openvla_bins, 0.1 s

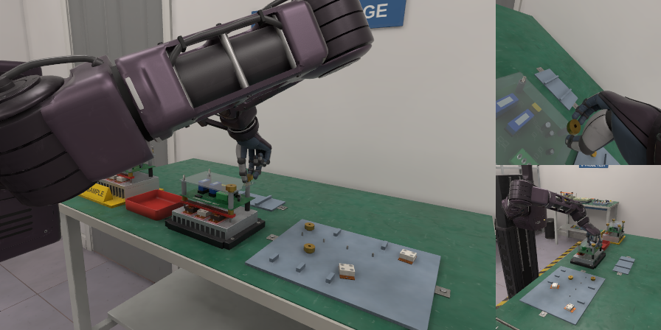R 2 24 730, -3 97 24, 48 -20 85, 25, tips 12 21 104, 20 58 105, 5 58 105, -8 34 53, -18 34 47. Base. Camera 324, 2 -97 -24

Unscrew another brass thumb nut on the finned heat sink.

128 128 128 126 169 139 79 128 128 128 128 128 128 128 128 128 128 128 128 128 128 128 128 128 128
